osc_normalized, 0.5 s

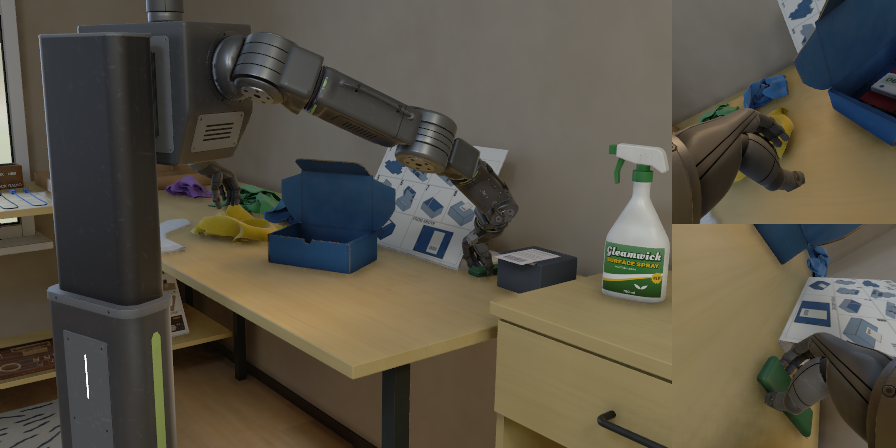R 620 -366 15, 31 -15 -94, 44 90 0, 35, tips 13 15 104, 18 61 105, 3 62 105, -11 59 102, -24 57 92. L 460 245 126, 0 -17 -98, -100 -1 0, 45, tips 13 -11 105, 18 -68 105, 3 -68 106, -10 -69 102, -23 -70 92. Base. Camera -928 -1033 478, 81 55 -21, 56 -83 0

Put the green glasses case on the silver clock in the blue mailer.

[-0.168, 0.091, 0.253, -0.004, 0.000, -0.028, 0.51, -0.002, 0.012, -0.006, 0.000, 0.000, 0.000, 0.000, 0.000, 0.000, 0.000, 0.000, 0.000, 0.000, 0.000, 0.000, -0.001, -0.002, 0.001, 0.000, 0.000, 0.000, -0.10, 0.000, 0.000, 0.000, 0.000, 0.000, 0.000, 0.000, 0.000, 0.000, 0.000, 0.000, 0.000, 0.000, 0.000, 0.000, 0.000, 0.000, 0.000]
